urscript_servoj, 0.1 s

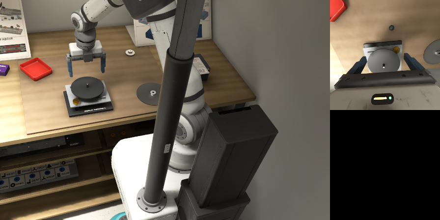R joints -28 25 111 -1 44 28, 489 228 130, 0 -1 -100, 1 -100 1, 110. Torso joints 480. Base. Camera -541 402 981, 63 -33 -70, -34 -93 13
servoj([-0.4908, 0.4389, 1.9440, -0.0107, 0.7618, 0.4909])
rq_move(1)
set_torso([0.480])
set_base([0.000, 0.000, 0.0000])

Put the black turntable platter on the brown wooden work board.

servoj([-0.5022, 0.4660, 1.9375, -0.0048, 0.7376, 0.4987])
rq_move(0)
set_base([0.000, 0.000, 0.0001])
